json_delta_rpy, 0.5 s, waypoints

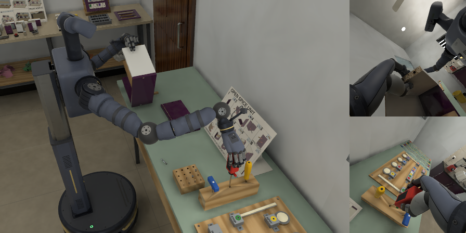R 559 -692 1109, 5 -1 -100, 7 -100 1, 35, tips 15 21 124, 20 71 125, 3 72 125, -12 72 122, -28 67 110. L 395 229 1210, -4 -93 -37, 2 37 -93, 9, tips 15 -34 124, 23 -58 125, 6 -58 125, -10 -43 56, -22 -42 51. Base. Camera -46 -1445 2086, 31 72 -63, 92 -39 1

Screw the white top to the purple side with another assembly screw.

{"right": {"position": {"x": -0.9, "y": 0.4, "z": -6.1}, "grip": 0.21, "thumb": {"thumb_x": 4.9, "thumb_y": 50.0, "thumb_z": -25.0}, "index": {"index_x": -0.5, "index_y": -29.9, "index_z": -11.0}, "middle": {"middle_x": 1.4, "middle_y": -17.0, "middle_z": -6.2}, "ring": {"ring_x": 1.4, "ring_y": -7.1, "ring_z": -1.3}, "little": {"little_x": 0.1, "little_y": 0.5, "little_z": 0.0}}, "left": {"position": {"x": -0.7, "y": 0.1, "z": 0.1}, "rotation": {"roll": 0.1, "pitch": -0.1, "yaw": 0.0}, "grip": 0.00, "thumb": {"thumb_x": 6.0, "thumb_y": -46.1, "thumb_z": -28.1}, "index": {"index_x": -4.9, "index_y": 27.3, "index_z": -14.4}, "middle": {"middle_x": -2.0, "middle_y": 24.6, "middle_z": -14.9}, "ring": {"ring_x": -0.2, "ring_y": -0.3, "ring_z": -0.1}, "little": {"little_x": 0.4, "little_y": 0.0, "little_z": -0.1}}}
